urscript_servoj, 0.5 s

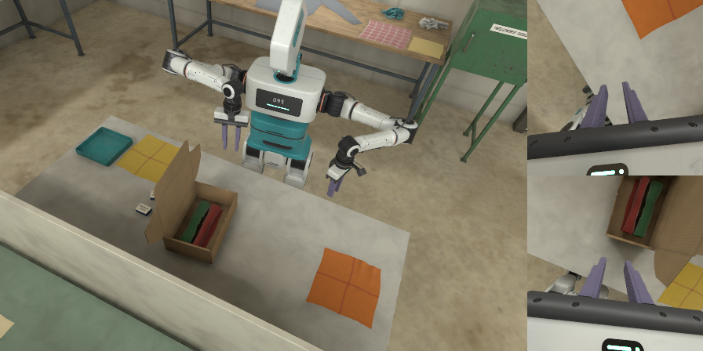R joints 128 37 -99 112 -64 88 64, 395 -122 328, 14 2 -99, 16 -99 0, 36. L joints 109 70 -96 116 -79 97 112, 388 323 226, 0 0 -100, 91 -42 0, 30. Torso joints 401. Base. Camera 1344 238 1327, -64 -14 -75, -30 95 7
servoj([2.2344, 0.6394, -1.7341, 1.9507, -1.1168, 1.5436, 1.1159]) # right
rq_move(183) # right
servoj([1.8953, 1.2185, -1.6775, 2.0287, -1.3852, 1.7004, 1.9487]) # left
rq_move(196) # left
set_torso([0.401])
set_base([0.000, 0.000, 0.0000])

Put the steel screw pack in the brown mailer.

servoj([2.2809, 0.8947, -1.7287, 2.0655, -1.1170, 1.6483, 1.0717]) # right
rq_move(84) # right
set_base([0.000, 0.000, 0.0001])
